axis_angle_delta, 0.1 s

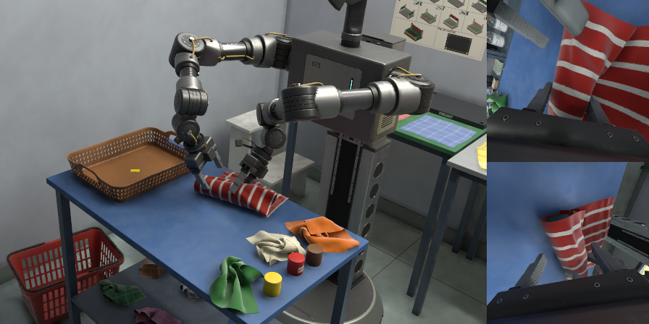R 494 -162 83, -42 17 -89, -89 -27 37, 86. L 450 -89 40, 63 -10 -77, -77 -23 -60, 59. Base. Camera 1591 918 947, -67 -58 -47, -68 73 7

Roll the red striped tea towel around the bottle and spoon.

right position: -0.6 -0.2 -1.3; rotation: -0.93 0.38 0.03 0.2
left position: 0.0 0.0 0.1; rotation: -0.36 -0.93 -0.01 0.1; gripper: 4.9
base: 0.0 0.0 0.0
